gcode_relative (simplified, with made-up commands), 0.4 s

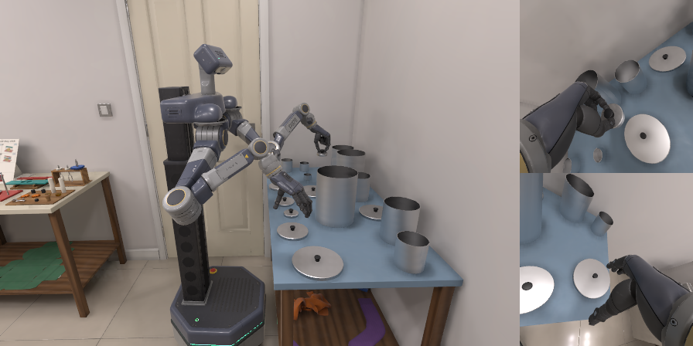R 373 -342 944, 0 0 -100, 94 -34 0, 96, tips 15 -12 123, 21 106 124, 4 106 125, -13 107 122, -28 104 102. L 559 226 1004, 0 0 -100, -100 -8 0, 6, tips 15 -33 124, 15 -62 125, 7 -44 63, -10 -42 56, -22 -41 51. Base. Camera 324 -1205 1378, -6 94 -33, 100 6 -3

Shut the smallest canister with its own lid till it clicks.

T2 G91 G1 X-15.1 Y80.5 Z-51.4 A-0.1 B0.1 C7.9 S0.0
